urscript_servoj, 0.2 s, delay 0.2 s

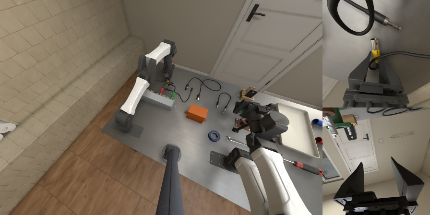R joints -3 -58 169 -15 83 -3, 344 -297 145, 99 7 -10, -8 100 -4, 75. L joints 11 66 28 88 82 17, 506 178 17, -5 -13 -99, -11 99 -12, 27. Camera -96 22 630, 49 17 -85, 33 -94 0
servoj([-0.0579, -1.0143, 2.9523, -0.2693, 1.4417, -0.0566]) # right
rq_move(0) # right
servoj([0.1904, 1.1483, 0.4873, 1.5299, 1.4368, 0.2917]) # left
rq_move(163) # left

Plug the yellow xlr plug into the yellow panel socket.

servoj([0.1876, 1.1207, 0.5417, 1.5027, 1.4380, 0.2942]) # left
rq_move(226) # left
